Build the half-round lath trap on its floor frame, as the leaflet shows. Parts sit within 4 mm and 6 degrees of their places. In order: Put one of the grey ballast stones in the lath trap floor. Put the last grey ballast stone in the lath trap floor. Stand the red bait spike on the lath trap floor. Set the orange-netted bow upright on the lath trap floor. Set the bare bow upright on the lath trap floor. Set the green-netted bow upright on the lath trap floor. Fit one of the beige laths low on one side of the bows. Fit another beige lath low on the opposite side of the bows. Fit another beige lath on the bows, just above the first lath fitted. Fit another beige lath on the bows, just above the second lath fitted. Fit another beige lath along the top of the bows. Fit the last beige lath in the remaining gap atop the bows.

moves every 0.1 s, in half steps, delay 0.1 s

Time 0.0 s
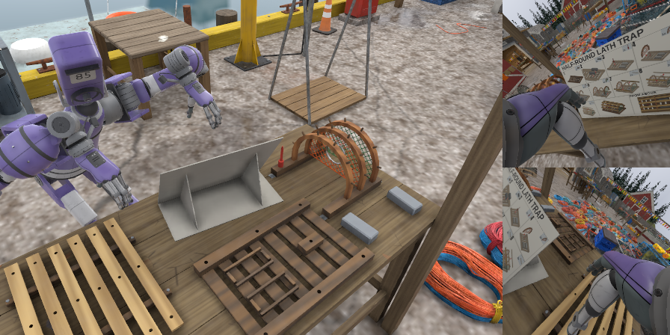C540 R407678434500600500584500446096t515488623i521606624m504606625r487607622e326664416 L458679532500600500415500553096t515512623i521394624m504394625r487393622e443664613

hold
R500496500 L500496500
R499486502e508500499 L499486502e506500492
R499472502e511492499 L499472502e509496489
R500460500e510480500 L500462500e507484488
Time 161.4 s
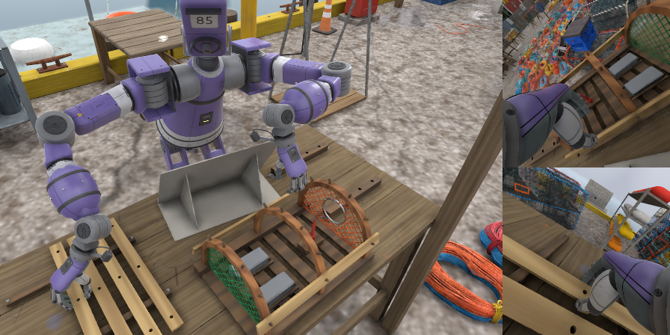C540 R385731383506600492421500438031t515523625i521569626m504569625r488569621e368643457 L530686457490596524438475574039t515480624i521426625m504426625r488426622e571630519

R503436500501496498500 L496490492482504490500t500498500i500502500m500501500
R513424500503490497500 L497482485479506488500t501492498i500505499m500502499
R524410502504484495500 L496474479476506485500t500499500i500501500m500501500
R542404506504480495500 L495468475474506484500t500494499i500504500m500503500
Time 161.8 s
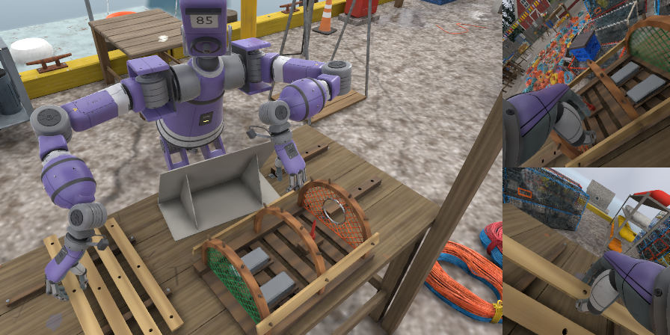C540 R386718383507599493424501436031t515523625i521569625m504569625r488569621e364642462 L530684454497599513438488578029t515474624i521430625m504430625r488431622e571629520

R557408506505478494500 L495466475474508484500t499503501i500500501m500501501
R570414506505476494500 L496466473474508484500m500501500
R579422508505476494500 L496466473475508487500i500499500
R585426510504476493500 L495462475475506487500e495484496
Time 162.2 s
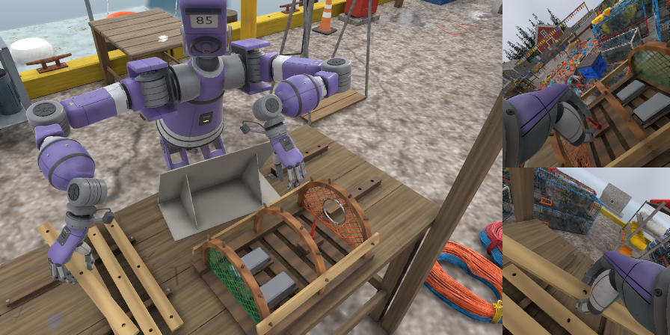C540 R397699384512599497434506425031t515523625i521569625m504569625r488569621e362640464 L529677449508599494442510581026t515473624i521432626m504431625r488431622e570627519

R588432510504476493500 L495462478475506487500e491482498
R591436509504476493500 L495464478473508486500
R595442510502476494500 L496466479473508486500
R596444509502478494500 L498466480473506486500
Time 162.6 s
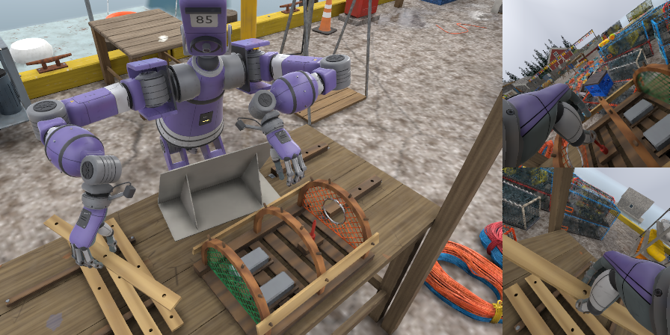C540 R413686386516599502447510416031t515523625i521569625m504569625r488569621e366636460 L529670443516596477448528581028t515475624i521432626m504432625r488431622e569624519

R598446510504478495500e543468466 L497468482473506489500
R602448511504476498500e550460464 L495468481473506489500
R602450511503474500500 L497468482472506487500
R600456510503474500500 L498472483473506489500e498500499
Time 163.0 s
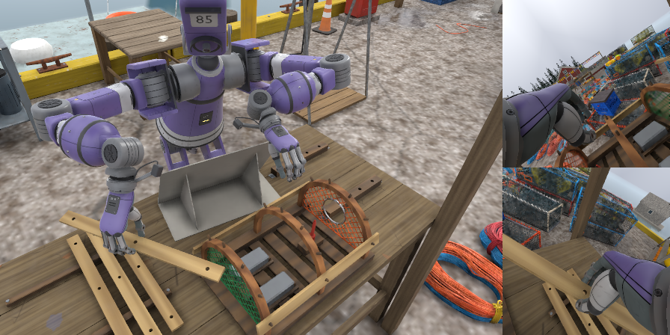C540 R436673389519598507464514408031t515523625i521569625m504569625r488569621e374630452 L528662438524587456456550575028t515475624i521432626m504432625r488431622e569623519

R603456509504474498500m501494498r499499500 L498472483473506489500e500498500
R605458511504474501500 L498474483472506487500e501504498
R606458512506474502500 L498474483472506487500e497506495
R606462512505474504500 L498476483473506489500e495506493
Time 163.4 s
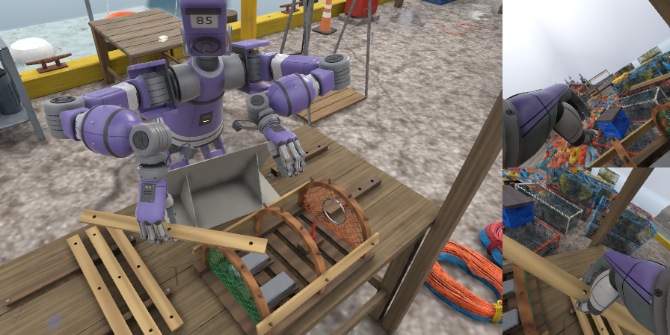C540 R457664391516598513482516403031t515523625i522568625m504569625r487569622e388623445 L528655434529574439464567565028t515475624i521432626m504432625r488431622e569623518

R605464511505474504500 L500478482473504489500e498506493
R608462510506472505500 L501478480470504489500
R609466512506470505500 L501480480470506489500
R612470511508470506500 L503484477473506489500
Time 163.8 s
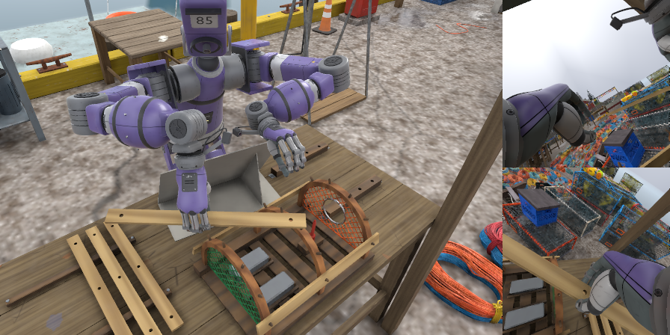C540 R479656394510597520500520402031t515523625i522568625m505569625r487569622e407617440 L528650429532558425472582551028t515475624i521432626m504432625r488431622e568625517

R606470512509470505500 L505486475473504489500
R599472511509468505500 L505494475476504488500e494516488
R586478508507470504500e603488517 L506498477479504491500e492512491
R557486506506476502500 L506500479484504492500
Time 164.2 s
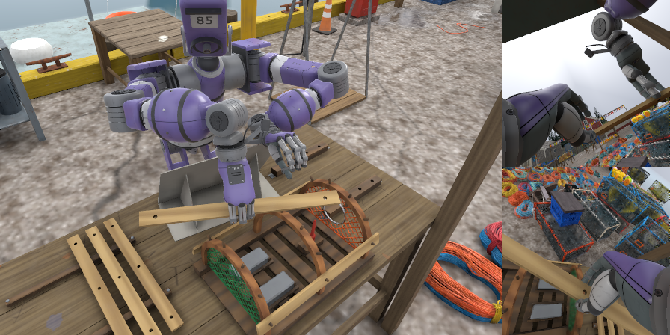C540 R499651396502596527519526405031t515523625i522568625m505569625r487569622e430614440 L528646425533542415480591537028t515475624i521432626m504432625r488431622e568629515

R530490501503484500500 L505502484488502496500
R507500498502492501500 L502504491
L501500496498500499500
hold
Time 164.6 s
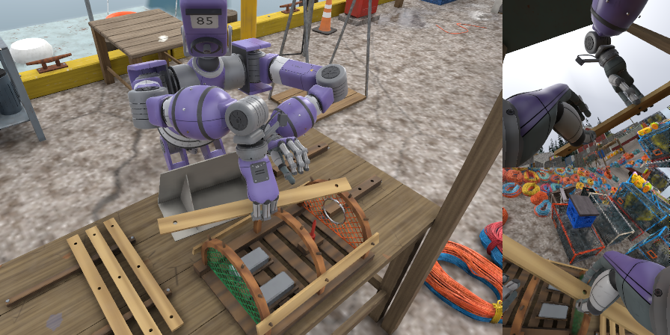C540 R509648397495595531533531411031t515523625i522568625m505569625r487569622e441613442 L529646420533531411485595528028t515475624i521432626m504432625r488431622e567631513

hold
L505506484498502499500
L511512468500502497500
R500500500 L517516457500502497500e489506486
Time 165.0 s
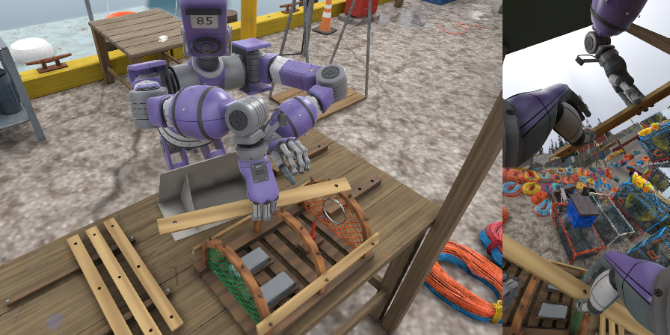C540 R509648397495595531533531411031t515523625i522568625m505569625r487569622e441613442 L530646419533530411486595527028t515475624i521432626m504432625r488431622e567631513

L517514457t500497500i500503500m500502500r500503500
L516512459t500494500i500506500m500505500r500506500
L512512466
L506506479t500495500i500506500m500505500r500506500
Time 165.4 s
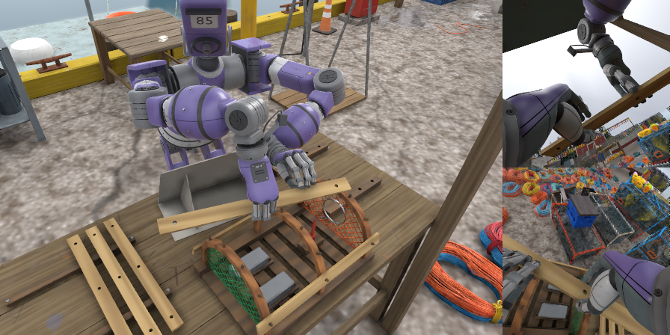C540 R509648397495595531533531411031t515523625i522568625m505569625r487569622e441613442 L533650410533530410487595527023t515472625i521435626m504434625r488434622e565633510

Lt500495500i500506500m500505500r500506500
Lt500495500i500506500m500505500r500506500
Lt500495500i500506500m500505500r500506500
Lt500495500i500506500m500505500r500506500
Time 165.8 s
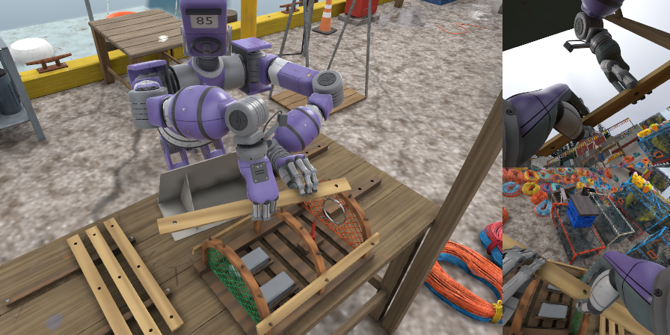C540 R509648397495595531533531411031t515523625i522568625m505569625r487569622e441613442 L534650408533530410487595527009t515466625i521442626m504440625r488441622e564634509

Lt500499500i500502500m500505500r500506500
Lt500500499m500505500r500501499
Lt500496499i499503499m500501500r500502499
Lt501487497i499507498m500500499r500502499
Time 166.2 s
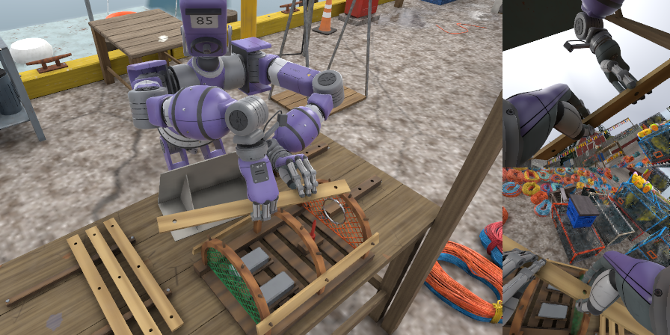C540 R509648397495595531533531411031t515523625i522569625m505569625r487569622e441613442 L534650408533530410487595527006t515466625i521445626m504446626r487446622e564634509

Lt502481494i499511496m500502498
Rt501514497i499493498m500495498 Lt502477492i499513495m500505497r501504499
Rt500505499i500498499m500498499r500499500 Lr501505498
Rt500499500i500501500m500501500r500501500 Lt502479492
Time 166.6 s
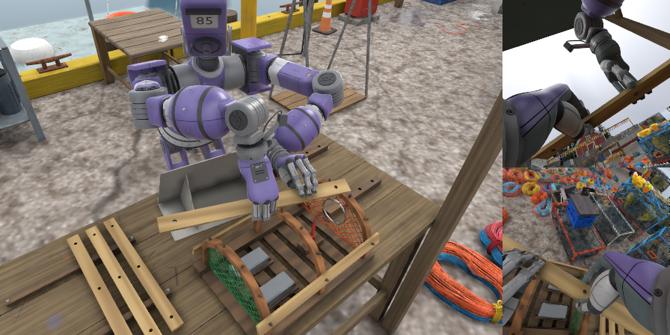C540 R509648397495595531533531411031t515523625i521569625m505569625r487569622e441613442 L534650408533530410488595527003t515464625i521446626m504445625r487446622e564634509

Rt500499500i500501500m500501500r500502500
Rt500498500i500502500m500502500r500503500
Rt500498500i500502500m500503500r500503500 L500500500
Rt500495500i500505500m500506500r500506500
Rt500495500i500506500m500506500r500506500
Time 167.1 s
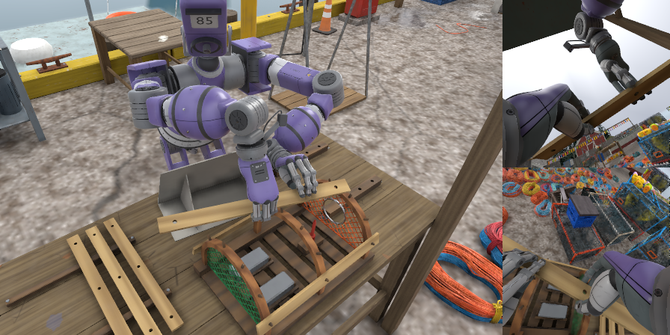C540 R509648397495595531533531411036t515520625i521572625m504572625r487572622e441613442 L534650408533530410488595527003t515464625i521446626m504446625r487446622e564634509

hold
Rt500499500
R500498500r501501500
R499482494
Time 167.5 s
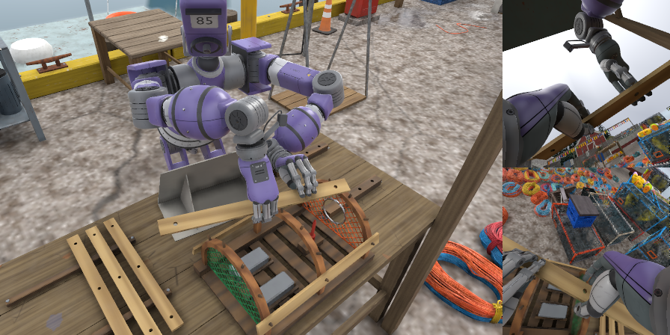C540 R509648397495595531533531411047t515515625i521577625m504577625r487578622e441613442 L534650408533530410488595527003t515464625i521446626m504446625r487446622e564634509

R500464490498500499500
R500456490491500495500
R496456492482500493500t500504500i500497500m500497500r500497500
R483466496472500490500t500506500i500495500m500495500r500495500
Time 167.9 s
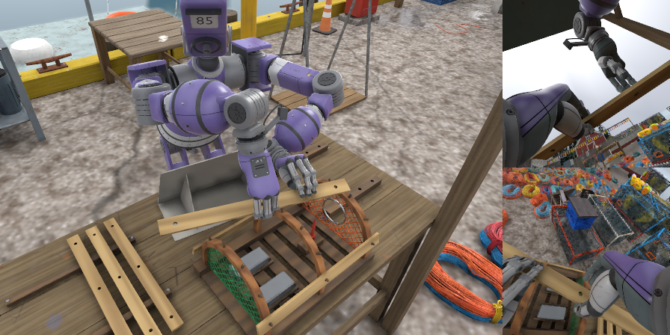C540 R509642395496596529533528410047t515516625i521577625m504578625r488578622e443611443 L534650408533530410488595527003t515464625i521446626m504446625r487446622e564634509

R472480503466500488500r500495500
R464490509463502485500t500505500i500495500m500495500r500495500e398488492
R462498515463502485500t500503499i499499500m500499500r500496500e399496498
R461504520463502485500t500508498i499496499m500498499
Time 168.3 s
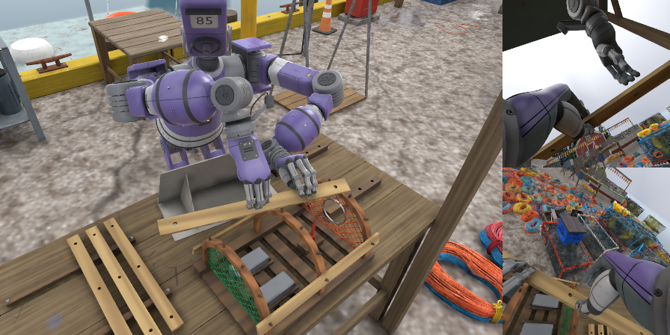C540 R505637395504600506534504406035t515521625i521572625m504572625r488573622e426608442 L534650408533530410488595527003t515464625i521446626m504446625r487446622e564634509

R459508518463502485500t500501500i500499500m500499500
R462508518465502487500t500506499i500496499m500498499
R464512519463500488500t501510498i500494499m500496499
R465514518463500488500t500499500i500501500m499500500
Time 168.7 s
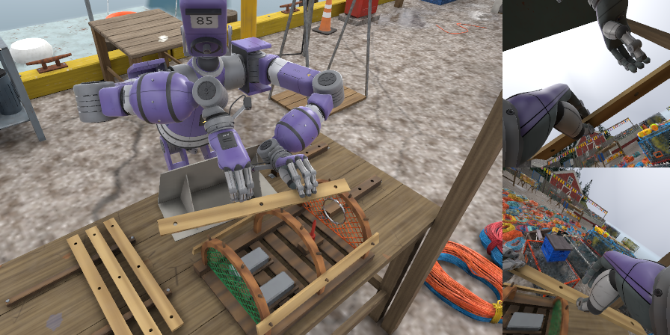C540 R497638397514597479531475408028t515526624i521569625m504570625r488570622e408611442 L534650408533530410488595527003t515464625i521446626m504446625r487446622e564634509

R465514518462500487500t499494501i500502501m500500501 Lt501479492m500503499
R469512516463500488500i500503501m500501501e452524508
R470514514463500488500
R473512511463500488500
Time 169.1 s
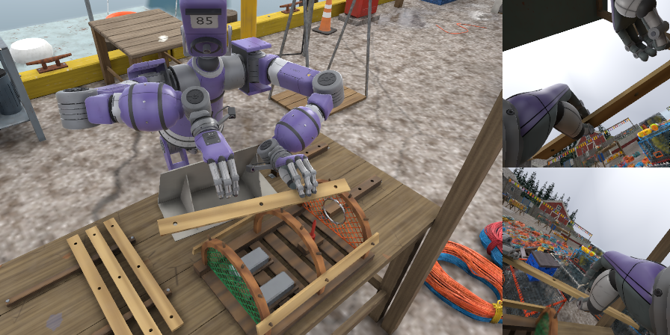C540 R490641400522586453527449419029t515525624i521569625m504569625r488570622e396616443 L534650408533530410488595527003t515464625i521446626m504445625r487446622e564634509

R474514510462498490500 L500500500
R475514508462498490500
R478514505462498490500
R481516505460500488500e484536500
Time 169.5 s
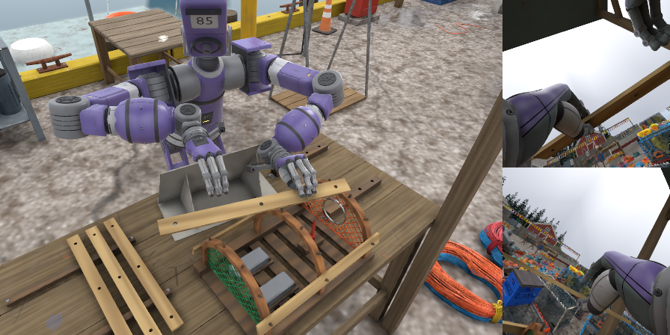C540 R485642401529568433523427436030t515524624i521569625m504569625r488570622e389624444 L534650408533530410488595527003t515464625i521446626m504445625r487446622e564634509

R483516502460500488500e487534500 Le498500499
R487514497463498488500e493532496
R489514491465498489500
R496512489472498490500
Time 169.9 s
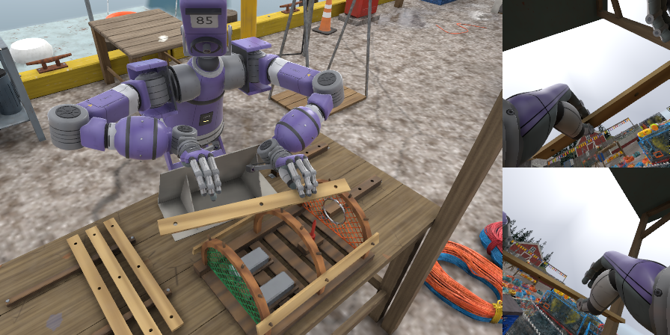C540 R481645401534545417517411458030t515524624i521569625m504569625r488570622e386631444 L534651408533530410488595527003t515464625i521446626m504445625r487446622e564634509

R500508490479500494500
R502504494490500497500
hold
hold
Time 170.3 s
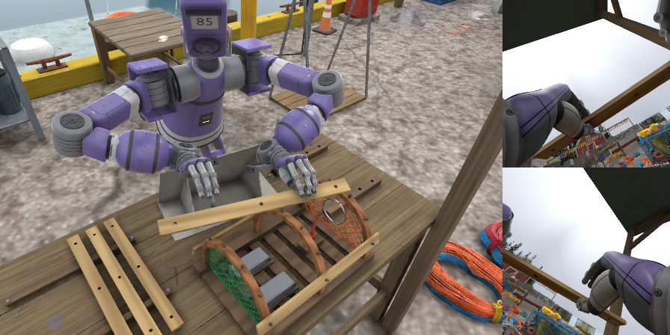C540 R481646399537530412512405473030t515524624i521569625m504569625r488570622e387636444 L534650408533530410488595527003t515464625i521446626m504445625r487446622e564634509

hold
R506504487497500500500
R513508475
R515510466499498502500
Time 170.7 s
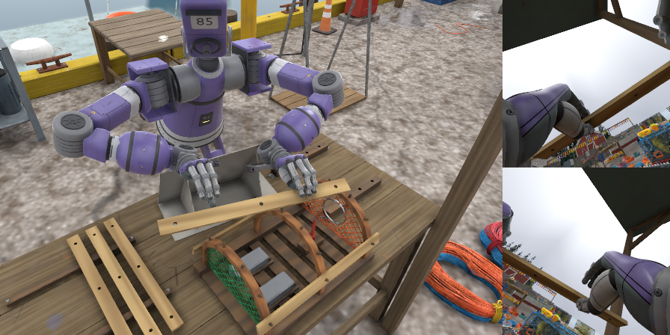C540 R481647397537529412512404474030t515524624i521569625m504569625r488570622e387636443 L534650408533530410488595527003t515464625i521446626m504445625r487446622e564634509

R515510466499498502500t500502500i500498500m500498500r500497500
R514510467t500504500i500496500m500495500r500495500e519496492
R513510472t500504500i500496500r500495500
R508506484t500504500i500496500m500495500r500495500
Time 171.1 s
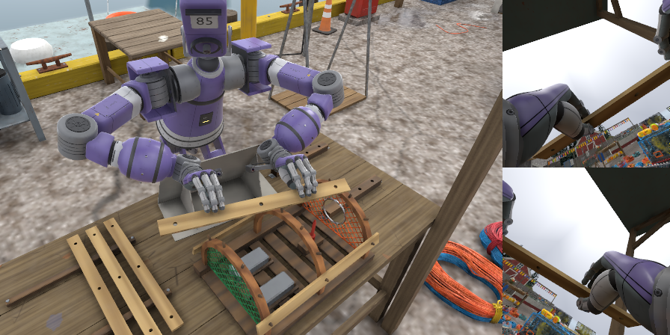C540 R484648390537528412513404475024t515527624i521566625m504566625r488567622e391636442 L534650408533530410488595527003t515464625i521446626m504445625r487446622e564634509

Rt500503500i500496500m500495500r500495500
R500498500t500503500i500496500m500495500r500495500
Rt500503500i500495500m500495500r500495500
Rt500504500i500495500m500495500r500495500
